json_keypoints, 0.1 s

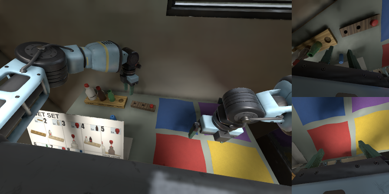R 330 -204 983, 0 0 -100, 0 -100 0, 110. L 575 178 954, -13 11 -99, -65 -76 0, 45. Base. Head 8 48. Camera 133 11 1407, 66 9 -74, 14 -99 0
{"right": {"points": [329.4, -204.5, 1102.7, 329.9, -139.5, 982.7, 329.8, -269.5, 982.7]}, "left": {"points": [590.0, 165.5, 1072.1, 553.9, 153.9, 953.8, 595.8, 203.0, 953.8]}, "base": [0.0, 0.0, 0.000], "head": [0.139, 0.836]}

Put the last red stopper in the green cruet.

{"right": {"points": [329.5, -204.6, 1102.7, 329.9, -139.6, 982.7, 329.9, -269.6, 982.7]}, "left": {"points": [586.1, 143.1, 1067.9, 555.2, 123.8, 949.1, 590.3, 177.9, 948.7]}, "base": [0.1, 0.0, 0.000]}
